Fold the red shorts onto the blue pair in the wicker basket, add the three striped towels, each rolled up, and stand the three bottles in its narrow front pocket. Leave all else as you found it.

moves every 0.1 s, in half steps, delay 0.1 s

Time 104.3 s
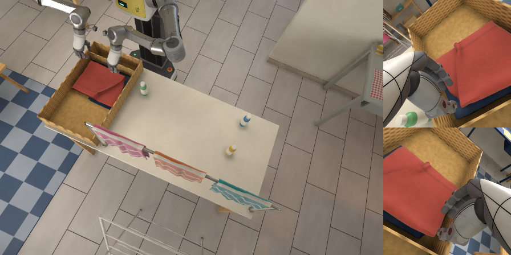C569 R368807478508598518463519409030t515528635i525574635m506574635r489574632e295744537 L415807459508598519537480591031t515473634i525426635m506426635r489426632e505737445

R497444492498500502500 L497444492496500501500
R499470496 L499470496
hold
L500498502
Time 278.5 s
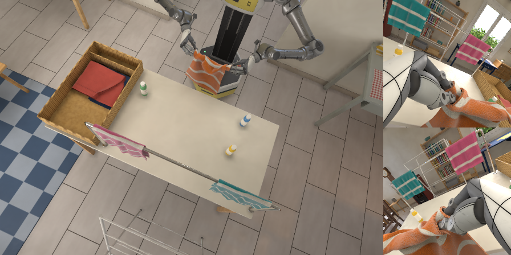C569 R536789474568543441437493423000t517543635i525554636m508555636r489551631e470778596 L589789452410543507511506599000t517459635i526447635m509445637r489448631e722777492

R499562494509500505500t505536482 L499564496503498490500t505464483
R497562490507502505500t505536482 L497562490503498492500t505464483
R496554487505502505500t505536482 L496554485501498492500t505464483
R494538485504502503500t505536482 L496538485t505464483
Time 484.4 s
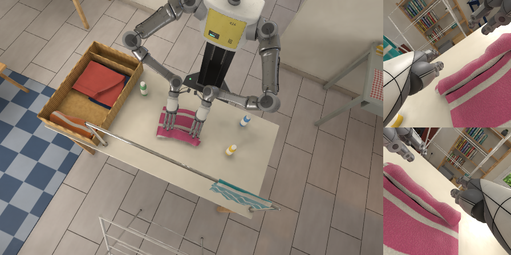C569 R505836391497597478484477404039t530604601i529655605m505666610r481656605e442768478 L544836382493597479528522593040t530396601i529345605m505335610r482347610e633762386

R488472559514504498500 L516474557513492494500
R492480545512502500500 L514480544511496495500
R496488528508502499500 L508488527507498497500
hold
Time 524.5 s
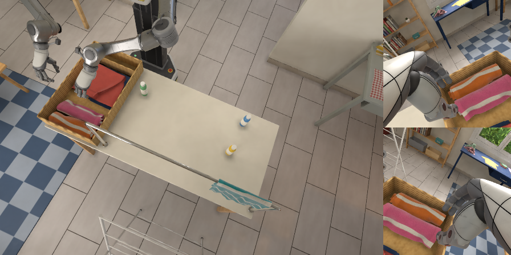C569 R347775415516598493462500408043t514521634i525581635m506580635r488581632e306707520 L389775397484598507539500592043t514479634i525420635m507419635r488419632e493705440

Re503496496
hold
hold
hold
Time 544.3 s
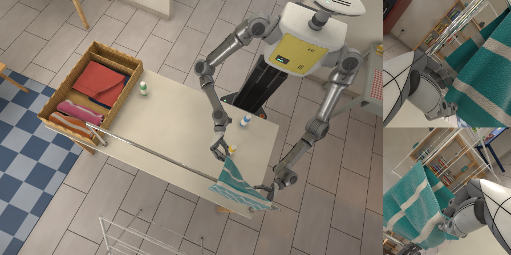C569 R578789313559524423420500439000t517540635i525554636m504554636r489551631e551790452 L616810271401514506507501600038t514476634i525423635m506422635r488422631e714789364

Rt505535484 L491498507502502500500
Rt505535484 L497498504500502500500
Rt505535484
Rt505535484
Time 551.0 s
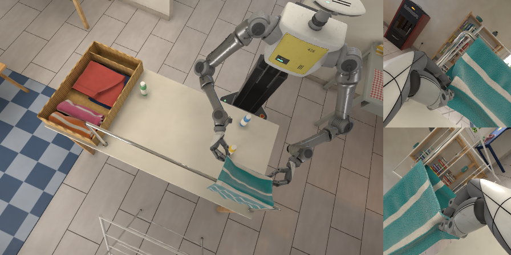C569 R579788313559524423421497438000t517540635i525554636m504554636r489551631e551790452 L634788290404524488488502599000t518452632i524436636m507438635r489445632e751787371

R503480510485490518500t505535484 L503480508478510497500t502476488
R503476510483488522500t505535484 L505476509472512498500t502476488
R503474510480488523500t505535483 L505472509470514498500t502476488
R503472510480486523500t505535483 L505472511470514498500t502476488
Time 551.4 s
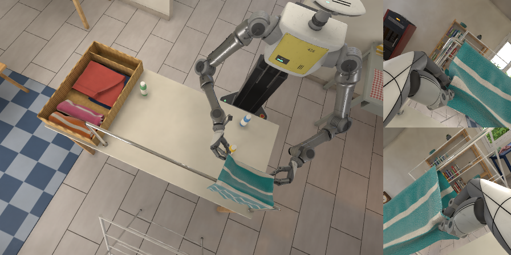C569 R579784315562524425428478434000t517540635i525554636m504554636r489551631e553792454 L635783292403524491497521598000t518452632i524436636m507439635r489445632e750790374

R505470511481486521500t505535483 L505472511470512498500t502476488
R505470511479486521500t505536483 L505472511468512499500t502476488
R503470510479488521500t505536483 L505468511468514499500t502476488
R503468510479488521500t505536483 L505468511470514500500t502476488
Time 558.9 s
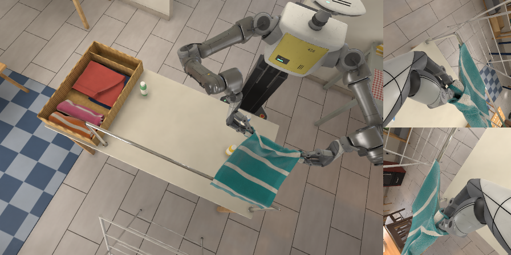C569 R584718326577523441448577463000t517542635i525555636m504553635r489551631e522734429 L639718303404523513490423563000t519450632i527437636m507440636r489446632e754735338

R501498504450486537500t504533484 L503498505440514510500t502476487r500501500
R499498504450486537500t504533484 L502498502440514510500t502476487
R501500504450486535500t504533484 L502498502440514510500t502476488m499511495
R501500504450486535500t504533484 L501498504438514509500t502476488
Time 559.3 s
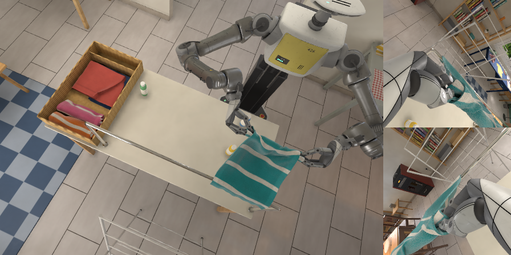C569 R584718326577524441437541434000t517542634i525555636m504552635r489551631e520739437 L640718303404524513502458591000t519450632i527437636m507440636r489447632e760742343

R501498504450486535500t504533484 L501498504440514512500t502476488
R501498504455488532500t504533484 L501498504446512510500t502476487
R501498504464490523500t504533484 L501498504456508508500t502476487
R501498504476494515500t504533484 L501498504473506506500t502476487i494522491
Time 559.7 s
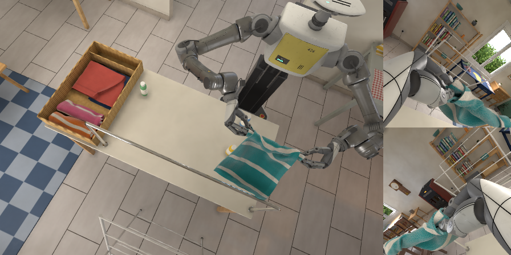C569 R584718326577524441439500421000t517542634i525555636m504552635r489551631e520745443 L640718303404524512513500599000t519450632i527437636m507440636r489447632e764748347

R499500504487498506500t504533484 L501498504487504504500t502476487
Rt504533484 Lt502476488
Rt504533484 Lt502476488
Rt504533484 Lt502476487
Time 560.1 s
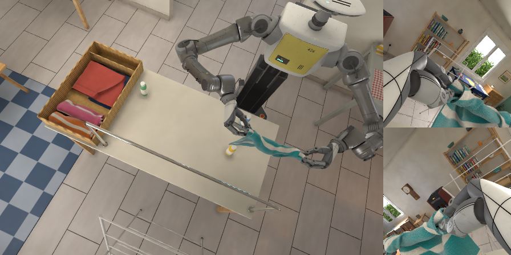C569 R584718326577523440441491420000t517542634i525556636m504552635r489551631e520746445 L640718303404523512515509598000t519450632i526436637m506440636r489447632e765749348

Rt504533484 Lt502476487
Rt504533484 Lt502476487
R504498503t504533484 Lt502476487
Rt504533484 Lt502476487
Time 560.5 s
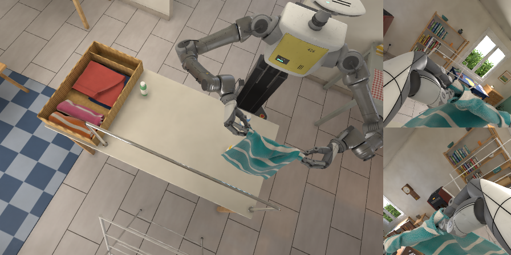C569 R584718326577523440441491420000t517542634i525556636m504552635r489551631e520746445 L640718303403523513515509598000t519450632i526437637m506441636r489447632e765749348

Rt504533484 Lt502476487
Rt504533484 Lt502476487
Rt504533484 Lt502476487
Rt504533484 Lt502476487
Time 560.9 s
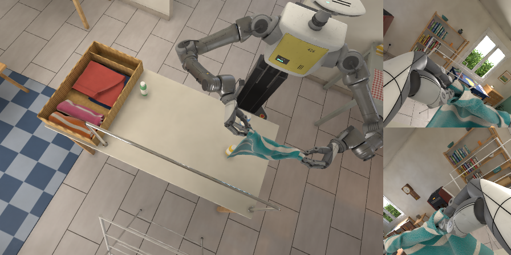C569 R584718326577523440441491420000t517542634i525556636m504552635r489551631e520746444 L640718303403523513515509598000t519450632i526437637m506441636r489447632e765749348

Rt504533484 Lt502476487
Rt504533484 Lt502476487
Rt504533484 Lt502476488
Rt504533484 Lt502476488
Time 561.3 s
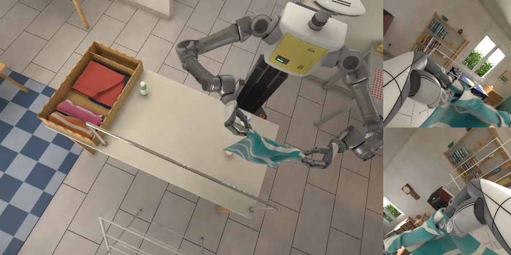C569 R584718326577523440441491420000t517542634i525556636m504552635r489551631e520746444 L640718303403523513515509599000t519450632i526437636m506441636r489447632e765749348

Rt504533484 Lt502476487 B499498500
Rt504533484 Lt502476487 B497491500
Rt504533484 Lt502475487 B494482500
Rt504533484 Lt502475487 B491474500
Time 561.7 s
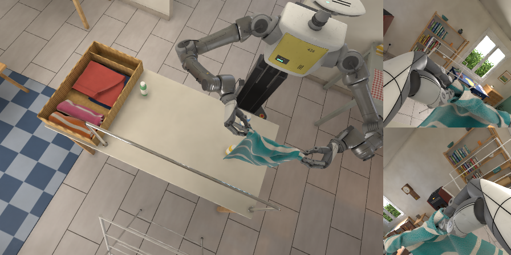C569 R583718327577523440441491420000t517542634i525556636m504552635r489551631e517746447 L639718304403522513515509599000t519450632i526437636m506441636r489447632e762749351

Rt504533484 Lt502476487 B488466499
Rt504533484 Lt502476487 B486458499
Rt504533484 Lt502476487 B484451499
Rt504533484 Lt502476488 B481446499
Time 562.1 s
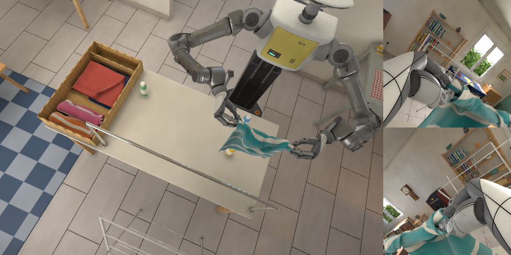C569 R569718340577523440441491420000t517542634i525556636m504552635r489551631e502746460 L624718317403523513515509598000t519450632i526437636m506441636r489447632e747749363

Rt504533484 Lt502476488 B480442499
Rt504533484 Lt502476487 B479438499
Rt504533484 Lt502476487 B478436499
Rt504533484 L497498504t502475487 B478436499
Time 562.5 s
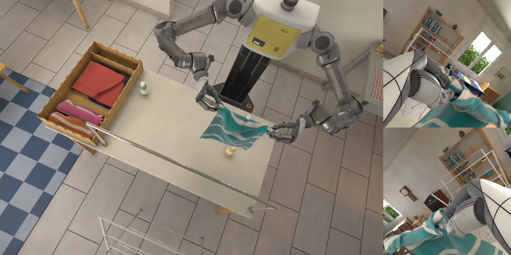C569 R548718358577523440440491420000t517542634i525556636m504552635r489551631e481746479 L603718335404523513515509598000t519450632i526437636m506441636r489447632e725749382

Rt504533484 Lt502475487 B478436499
Rt504533484 Lt502476487 B478438499
Rt504533484 Lt502476487 B480441499
Rt504533484 Lt502476487 B482445499
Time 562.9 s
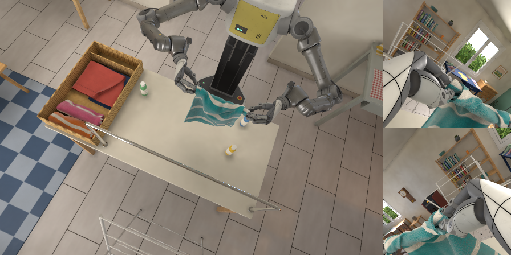C569 R524718378577522440440491420000t517542634i525556636m504552635r489551631e459746499 L580718355404523513516509598000t519450632i526437636m506441636r489447632e703749400

Rt504533484 Lt502475488 B483450499
Rt504533484 Lt502476488 B485457499
Rt504533484 Lt502476487 B487464499
Rt504533484 Lt502476487m499511494 B490472500
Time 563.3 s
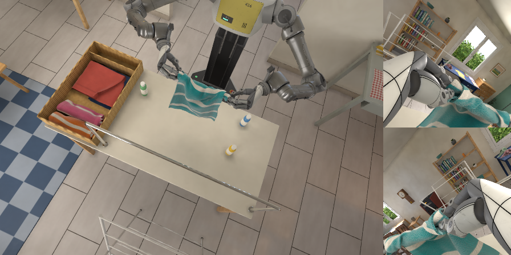C569 R507718393576522440440491421000t517542634i525556636m504552635r489551631e444746513 L562718370404523514516509598000t519450632i526436637m506441636r489447632e687749414

Rt504533484 Lt502475487 B494481500
Rt504533484 Lt502475487 B497489500
Rt504533484 Lt503475487
Rt504533484 Lt503475487
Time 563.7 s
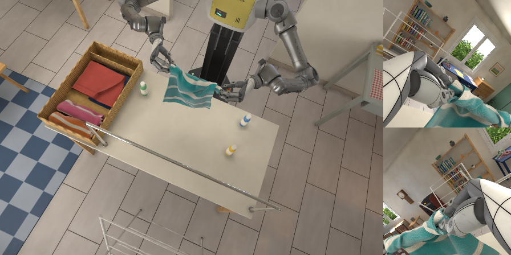C569 R501718398576522440440491421000t517542634i525556636m504552635r489551631e439746516 L557718374404523513516509598000t519450632i526437637m506440636r489447632e683749418

Rt504533484 Lt503475487
Rt504533484 Lt503475487
Rt504533484 Lt503475487
Rt504533484 Lt503475487
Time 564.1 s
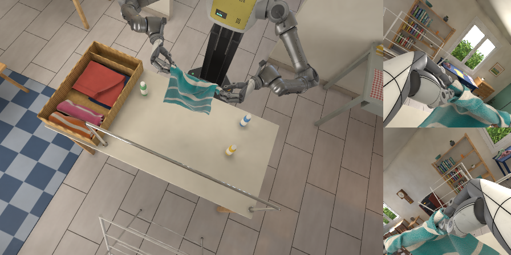C569 R502718398576523440440491421000t517542634i525556636m504552635r489551631e439746517 L557718374404523514516509598000t519450632i526437637m506440636r489447632e683749418

Rt504533484 Lt503475487
Rt504533484 Lt503475487
Rt504533484 Lt503475487
Rt504533484 Lt503475487
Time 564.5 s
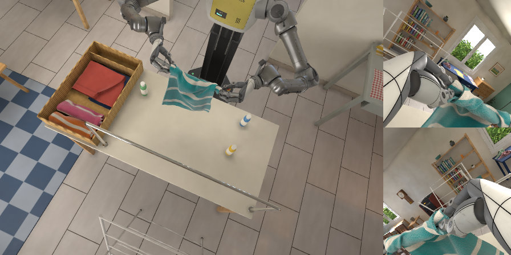C569 R502718398576523440440491421000t517542634i525556636m504552635r489551631e439746517 L557718374404523514516509598000t519450632i526437637m506440636r489447632e683749418

Rt504533484 Lt503475487
R501502504t504533484 L499502504t503475487
R502514502t504533484e501516496 L499514504t503475487e496516497
R500528502t504533484e501532496 L502528502t503475487e496532497
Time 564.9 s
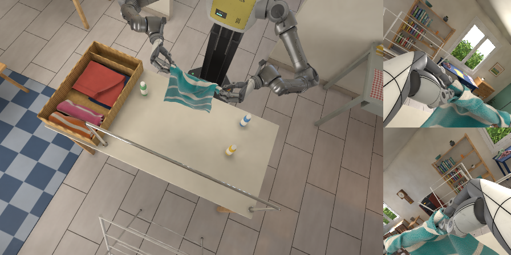C569 R502719398576523440440491421000t517542634i525556636m504552635r489551631e439747517 L557719374404523514516509598000t519450632i526437637m506440636r489447632e683750418

R500540502t504533484e500542498 L502540500t503475487e496544499
R502550502t504533484e502548500 L502550502t503475487e498548502
R502548502t504533484e502548498 L501548504t503475487e498546502
R501542504t504533484e502544498 L501542504t503475487e496544499
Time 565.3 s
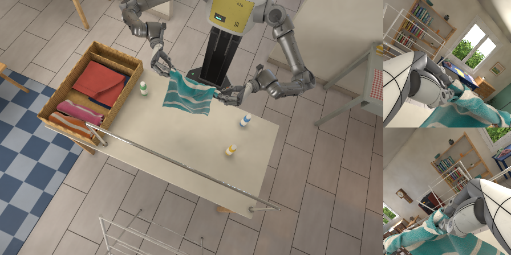C569 R502729398576523440440491421000t517542634i525556636m504552635r489551631e440758517 L557729374404523514516509598000t519450632i526437637m506440636r489447632e683760418

R501534504t504533484e501538496 L501536504t503475487e496540497
R501536504t504533484e501540496 L500538502t503475487e496540497
R500538502t504533484e501542496 L500538502t503475487e496542497
R500536502t504533484e501540496 L502534502t503475487e494540497
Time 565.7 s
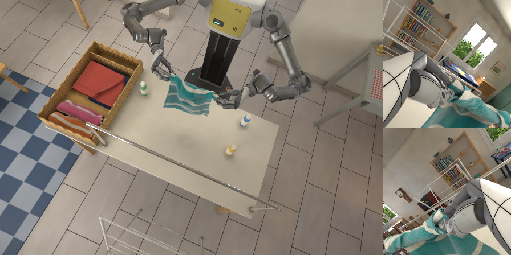C569 R502738398576523440440491421000t517542634i525556636m504552635r489551631e439767517 L557738374404523514516509598000t519450632i526437637m506440636r489447632e683769418

R502526502t504533484e499532492 L502524502t503475487e495534495
Rt504533484e499518494 L501510504t503475487e495518495
Rt504533484 Lt503475487
R501498504t504533484 Lt503475487
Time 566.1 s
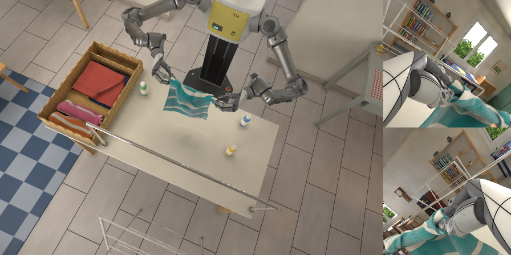C569 R502743398576522440440491421000t517542634i525556636m504552635r489551631e439771516 L557743374404523514516509598000t519450632i526437637m506440636r489447632e683774418

Rt504533484 Lt503475487
Rt504533484 L500500502t503475487
Rt504533484 Lt503475487
Rt504533484 Lt503475487
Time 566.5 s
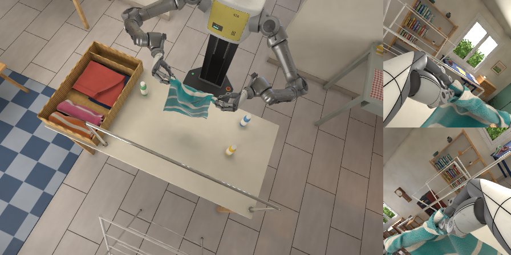C569 R502743398576523440440491421000t517542634i525556636m504552635r489551631e439771516 L557743374404523514516509598000t519450632i526437637m506440636r489447632e683774418

Rt504533484 Lt503475487
Rt504533484 Lt503475487
Rt504533484 Lt503475487
Rt504533484 Lt503475487
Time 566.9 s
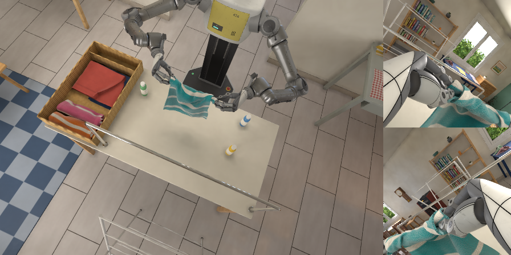C569 R502743398576523440440491421000t517542634i525556636m504552635r489551631e439771516 L557743374404523514516509598000t519450632i526437637m506440636r489447632e683774418

Rt504533484 Lt503475487
Rt504533484 Lt503475487
Rt504533484 Lt503475487
Rt504533484 Lt503475487
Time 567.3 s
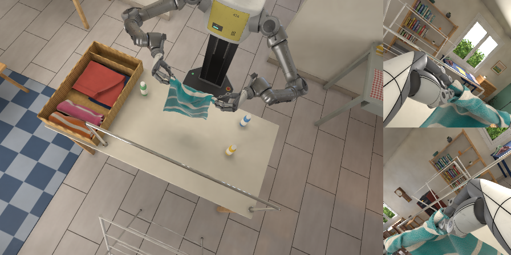C569 R502743398576523440440491421000t517542634i525556636m504552635r489551631e439771517 L557743374404523514516509598000t519450632i526437637m506440636r489447632e683774418

Rt504533484 Lt503475487
Rt504533484 Lt503475487
Rt504533484 Lt503475487
Rt504533484 Lt503475487
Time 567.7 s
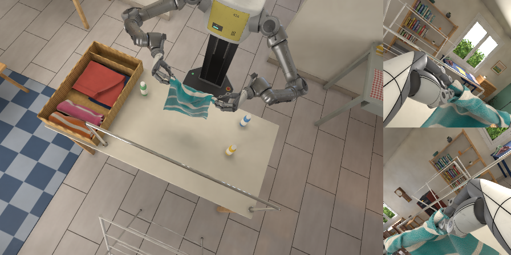C569 R502743398576523440440491421000t517542634i525556636m504552635r489551631e439771517 L557743374404523514516509598000t519450632i526437637m506440636r489447632e683774418

Rt504533484 Lt503475487
Rt504533484 Lt503475487
Rt504533484 Lt503475487
Rt504533484 Lt503475487
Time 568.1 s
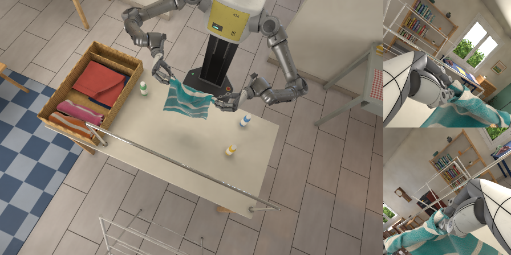C569 R502743398576523440440491421000t517542634i525556636m504552635r489551631e439771517 L557743374404523514516509598000t519450632i526437637m506440636r489447632e683774418

R503500507t504533484 L503500507t503475487
R505504519t504533484 L507504519t503475487
R512510532502502502500t504533484 L511510534500498498500t503475487
R518516547t504533484 L518516547499496496500t503475487
